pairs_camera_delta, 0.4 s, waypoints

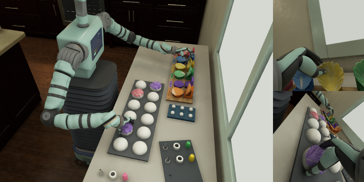R -59 201 1167, 5 71 70, 69 -53 49, 73, tips 13 -5 104, 18 81 106, 3 79 106. L 391 -243 1552, 63 77 -7, -76 63 16, 19, tips 13 -21 105, 18 -51 105, 4 -54 105. Base. Camera 1811, -1 -75 -66

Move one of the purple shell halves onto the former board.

R: position x=+0 y=-3 z=-2 rotation rx=+0.3 ry=+0.0 rz=+0.0 grip=-16 thumb thumb_x=+0 thumb_y=+7 thumb_z=+1 index index_x=-1 index_y=-3 index_z=+1 middle middle_x=+0 middle_y=-1 middle_z=+0 | L: position x=-11 y=-14 z=+0 grip=+15 thumb thumb_x=+0 thumb_y=+6 thumb_z=+0 index index_x=+0 index_y=-11 index_z=+1 middle middle_x=+0 middle_y=-8 middle_z=+0
